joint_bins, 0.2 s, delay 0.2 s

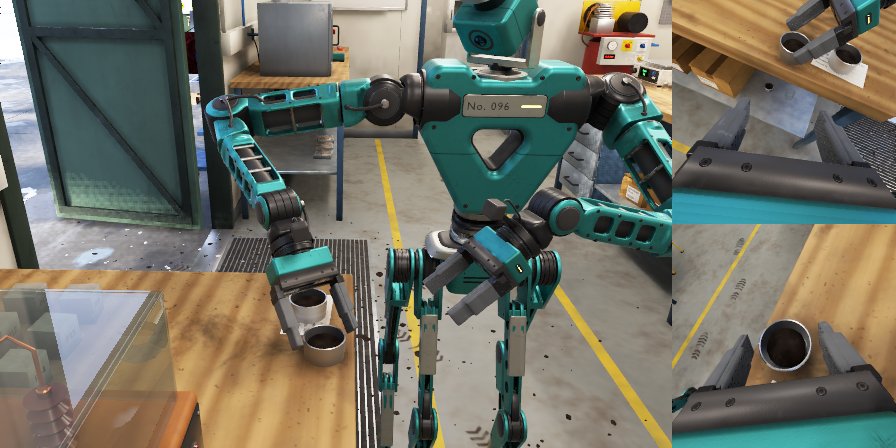R joints 3 84 -24 116 -104 27 -1, 457 -327 40, 63 37 -68, 50 -86 0, 80. L joints 54 16 -70 104 -125 52 4, 419 -144 78, 21 -77 -61, -96 -27 0, 80. Torso joints 218. Camera 1135 -299 509, -92 -1 -40, -2 100 1

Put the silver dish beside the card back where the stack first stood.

129 127 128 128 129 129 127 153 128 128 128 128 128 128 128 216 128
